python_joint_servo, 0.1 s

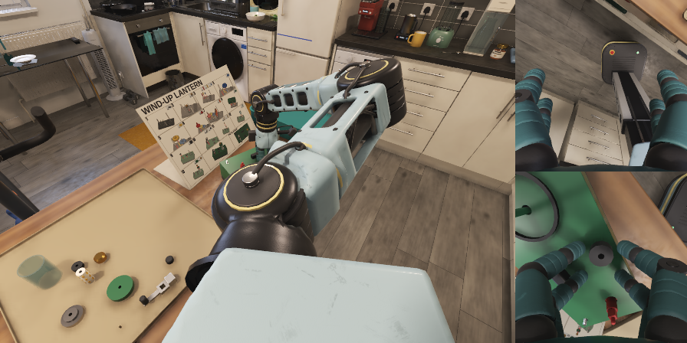R joints 75 129 -104 90 -79 65 33, 107 -675 96, 0 0 -100, -25 97 0, 32, tips 18 -24 131, 19 24 131, -19 23 131, -19 -24 131. L joints 125 68 -94 129 -61 104 -26, 328 226 345, 0 0 -100, 0 -100 0, 112, tips 19 66 131, 19 -66 131, -19 -66 131, -19 66 131. Torso joints 799. Base. Head -83 44. Camera 61 -83 624, 9 -71 -69, -99 -12 0
right.servo_j([1.302, 2.256, -1.807, 1.570, -1.383, 1.132, 0.572])
right.gripper.move(0.032)
right.move_thumb(0.018, -0.024, 0.131)
right.move_index(0.019, 0.024, 0.131)
right.move_middle(-0.019, 0.023, 0.131)
right.move_ring(-0.019, -0.024, 0.131)
left.servo_j([2.182, 1.185, -1.638, 2.249, -1.069, 1.808, -0.453])
left.gripper.move(0.112)
left.move_thumb(0.019, 0.066, 0.131)
left.move_index(0.019, -0.066, 0.131)
left.move_middle(-0.019, -0.066, 0.131)
left.move_ring(-0.019, 0.066, 0.131)
torso.move(0.799)
base.move(0.000, 0.000, 0.000)
head.move(-1.450, 0.767)

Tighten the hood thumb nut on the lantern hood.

right.servo_j([1.348, 2.288, -1.819, 1.605, -1.427, 1.155, -0.101])
right.move_thumb(0.018, -0.025, 0.131)
left.servo_j([2.181, 1.186, -1.639, 2.251, -1.071, 1.806, -0.453])
head.move(-1.448, 0.766)
